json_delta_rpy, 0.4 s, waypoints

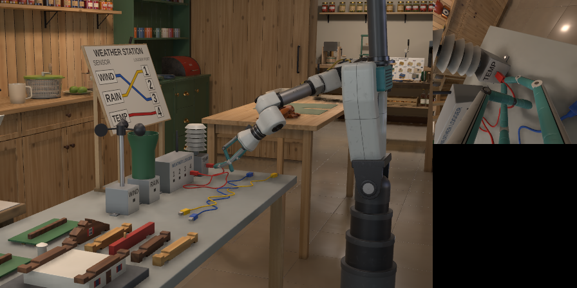R 648 -321 805, 76 3 -65, -65 -3 -76, 32, tips 0 53 154, 7 1 199, -7 1 200. Base. Camera -299 1773 1305, 41 -90 -18, -91 -41 1

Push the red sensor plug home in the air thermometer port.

{"arm": {"position": {"x": 7.8, "y": -0.4, "z": 2.7}, "rotation": {"roll": 0.3, "pitch": -0.4, "yaw": 0.0}, "grip": 0.24, "index": {"index_x": -23.0, "index_y": -2.0, "index_z": -8.0}, "middle": {"middle_x": 21.0, "middle_y": -3.0, "middle_z": -8.0}}, "base": {"forward": 0.1, "left": 0.1, "turn_left": 0.0}}
